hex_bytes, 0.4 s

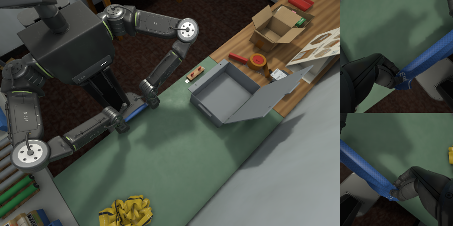R -268 864 262, -40 81 43, 55 59 -60, 1, tips 15 31 104, 17 45 105, 3 45 105, -11 41 102, -23 41 92. L -129 863 385, -40 81 43, -55 -59 60, 0, tips 15 -31 104, 18 -44 105, 3 -43 104, -10 -40 103, -23 -41 92. Base. Camera 951, 0 94 35, 100 1 0

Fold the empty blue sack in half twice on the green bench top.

7FDC147166547EA806FFF8008008008008008008008008008008008008008008008073EC7109AD806804FFF800800800800800800800800800800800800800800800800800800
